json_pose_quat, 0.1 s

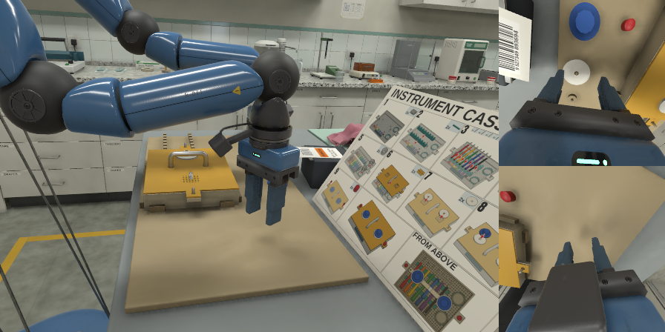R 549 -250 69, 0 0 -100, 50 -87 0, 38. L 637 53 57, -1 -3 -100, -100 0 1, 65. Base. Camera 395 -731 355, 23 90 -38, 97 -23 6
{"right": {"position": [0.549, -0.250, 0.069], "rotation": [0.000, 0.966, 0.258, 0.002], "gripper": 0.038}, "left": {"position": [0.637, 0.053, 0.057], "rotation": [0.013, 0.707, -0.707, 0.007], "gripper": 0.065}, "base": [0.000, 0.000, 0.000]}

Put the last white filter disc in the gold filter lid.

{"right": {"position": [0.548, -0.250, 0.069]}, "left": {"position": [0.647, 0.052, 0.054], "rotation": [0.010, 0.707, -0.707, 0.010]}}
